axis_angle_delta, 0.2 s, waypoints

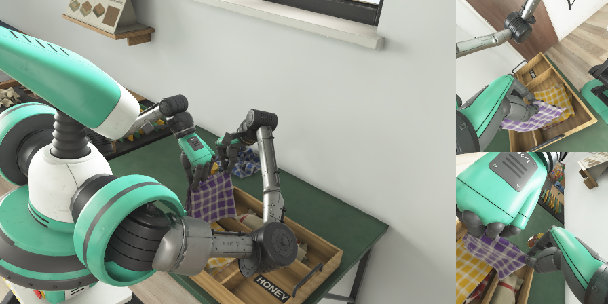R 488 -14 219, 1 0 -100, 5 100 0, 0, tips 16 37 125, 18 51 125, 6 45 63, -10 43 56, -22 42 51. L 365 -12 220, -1 0 -100, 1 100 0, 0, tips 16 -38 125, 18 -52 126, 6 -45 63, -10 -43 56, -22 -42 51. Base. Camera -250 -698 888, 63 58 -52, 70 -71 5

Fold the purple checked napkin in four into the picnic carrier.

right position: 1.1 -0.2 0.1; rotation: 0.08 -1.00 -0.01 0.1; thumb: 0.1 2.1 -0.8; index: 0.3 -1.8 -0.9; ring: 0.0 0.0 0.0; little: 0.1 -0.1 0.1
left position: 1.1 -0.2 0.1; rotation: -0.33 -0.89 0.31 0.1; thumb: 0.1 -1.8 -0.7; index: 0.2 1.9 -0.8; middle: 0.0 0.0 0.0; ring: 0.0 0.0 0.0; little: 0.0 0.0 0.0
base: 0.0 0.0 0.0
